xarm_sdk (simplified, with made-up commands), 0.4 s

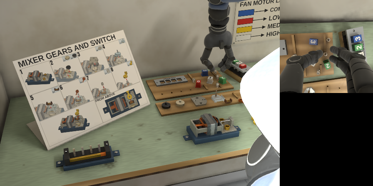R 279 -944 62, -2 -22 -98, -91 -40 11, 18, tips 0 -21 177, 15 19 178, -15 19 178. Base. Camera 184 333 662, 29 -82 -50, -95 -31 -5
arm.set_servo_cartesian([279.3, -943.9, 61.5, 173.8, -11.1, -64.8])
arm.set_gripper_position(99)
arm.move_thumb(0.0, -21.0, 176.9)
arm.move_index(15.2, 19.1, 177.7)
arm.move_middle(-15.2, 19.4, 178.2)
base.move(0.0, 0.0, 0.0)

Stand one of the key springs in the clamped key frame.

arm.set_servo_cartesian([278.0, -942.7, 40.4, 175.1, -9.0, -65.0])
arm.set_gripper_position(100)
arm.move_thumb(0.0, -21.7, 176.8)
arm.move_index(15.2, 18.9, 177.7)
arm.move_middle(-15.2, 19.9, 178.0)
base.move(-0.1, 0.1, 0.0)
